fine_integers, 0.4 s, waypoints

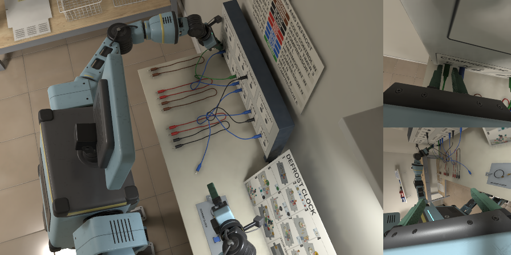R 407 -232 388, 2 84 -55, 23 -54 -81, 110. L 668 508 121, 54 -1 -84, 0 -100 1, 23. Base. Camera 257 -527 1623, 10 41 -91, 96 -29 -2
40689,-23200,38756,-21400,-2396,-1526,11000,66815,50822,12097,30023,18,8763,2336,0,0,0

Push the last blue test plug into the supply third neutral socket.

40658,-23187,38773,-21399,-2402,-1536,11000,64724,50569,13346,29993,-194,8760,2336,-3,3,0
